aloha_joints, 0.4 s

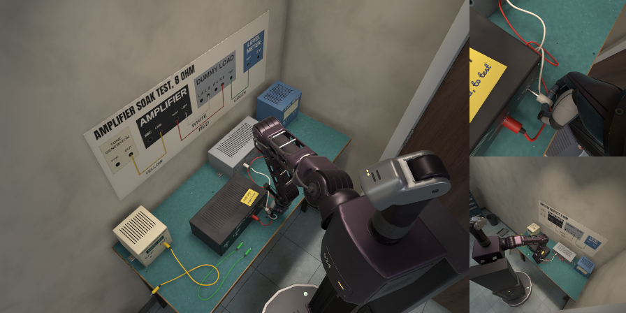R joints 24 78 -124 108 -16 -43 -94, 84 -403 39, 59 9 -80, -69 -47 -56, 3, tips 16 28 90, 15 49 91, 5 38 53, -8 36 47, -18 35 42. Torso joints 870. Base. Camera 423 173 1234, -20 -59 -78, -94 34 -2
[0.413, 1.353, -2.156, 1.882, -0.280, -0.756, -1.648, 0.03, 0.016, 0.028, 0.090, 0.015, 0.049, 0.091, 0.005, 0.038, 0.053, -0.008, 0.036, 0.047, -0.018, 0.035, 0.042, 0.870, 0.000, 0.000, 0.000]

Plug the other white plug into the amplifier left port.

[0.424, 1.361, -2.153, 1.868, -0.270, -0.731, -1.659, 0.00, 0.018, 0.044, 0.082, 0.019, 0.033, 0.080, 0.005, 0.038, 0.053, -0.008, 0.036, 0.047, -0.018, 0.035, 0.042, 0.870, 0.000, 0.000, 0.000]
